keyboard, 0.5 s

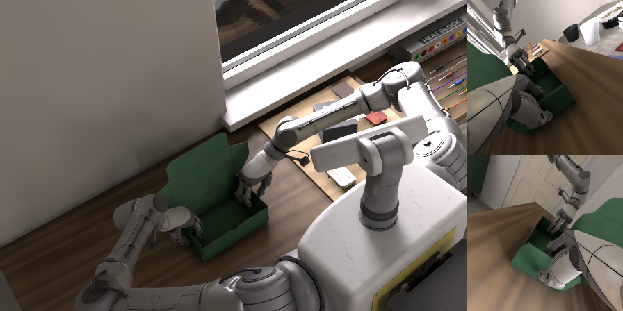R -74 1559 1188, -18 98 -11, -82 -21 -54, 14, tips 17 39 132, 26 69 136, 7 70 135, -11 46 62. L -257 1563 1058, 8 100 3, -83 9 -55, 5, tips 18 -44 134, 25 -66 135, 7 -66 134, -11 -47 60. Base. Camera 2383, -6 75 66, 100 8 0

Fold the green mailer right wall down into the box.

R> x14 thumb 0 2 -1 index 0 -1 -1 middle 0 -2 -1 ring 0 1 -1 L> x5 thumb 1 -1 0 index 0 2 -1
